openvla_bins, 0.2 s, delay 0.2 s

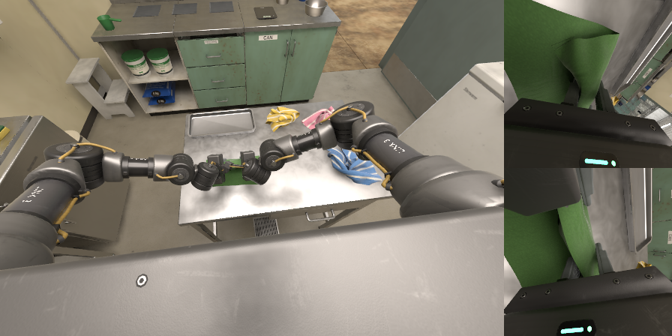R -41 -28 785, -28 -19 94, -8 -97 -22, 27. L -123 -17 780, 14 -22 97, -8 -98 -21, 26. Base. Head -7 60. Camera 1536, 0 -50 -87

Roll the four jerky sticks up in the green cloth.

128 128 128 146 128 129 59 128 128 127 146 127 128 56 128 128 128 128 128
